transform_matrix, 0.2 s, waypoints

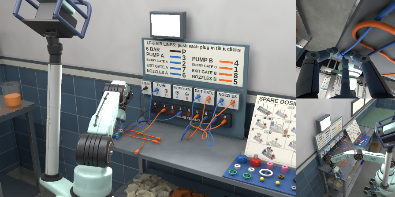R 370 400 873, -55 -14 -82, 18 -98 5, 15, tips 0 -32 147, 3 3 144, -9 4 148. Base. Camera -728 -995 1677, 67 67 -32, 70 -71 -3
matrix: 0.814 0.180 -0.552 0.370 0.122 -0.983 -0.139 0.400 -0.567 0.046 -0.822 0.873; gripper: 0.015; thumb: 0.000 -0.032 0.147; index: 0.003 0.003 0.144; middle: -0.009 0.004 0.148
base: 0.000 0.000 0.000

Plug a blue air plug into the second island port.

matrix: 0.815 0.179 -0.552 0.370 0.117 -0.982 -0.145 0.400 -0.568 0.054 -0.821 0.868; gripper: 0.012; index: 0.005 0.003 0.146; middle: -0.005 0.003 0.146
